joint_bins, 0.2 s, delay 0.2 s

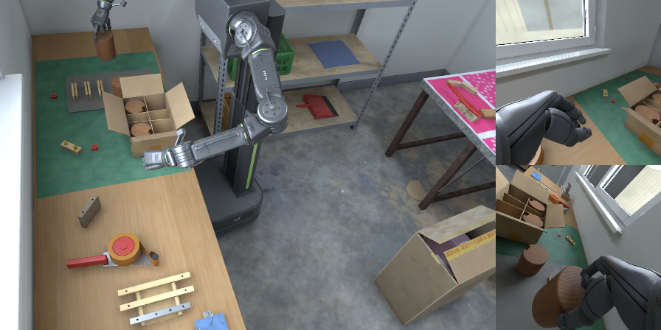R joints -14 75 0 82 112 -54 -68, 412 -500 270, 0 -1 -100, 73 68 -1, 52, tips 14 0 104, 17 35 53, 1 93 106, -9 32 50, -18 32 45. L joints 33 73 -54 89 125 -43 -23, 474 321 302, -19 -54 -82, -94 34 0, 7, tips 17 -29 105, 18 -49 105, 3 -49 105, -11 -50 102, -23 -57 92. Torso joints 924. Base. Camera 730 1179 1336, -39 -52 -76, -87 48 12

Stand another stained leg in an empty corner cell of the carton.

127 129 126 152 128 123 128 117 128 128 128 128 128 128 128 128 128 128 128 128 128 128 128 128 129 128 129 129 128 128 26 128 128 128 128 128 128 128 128 128 128 128 128 128 128 128 128 128 128 128
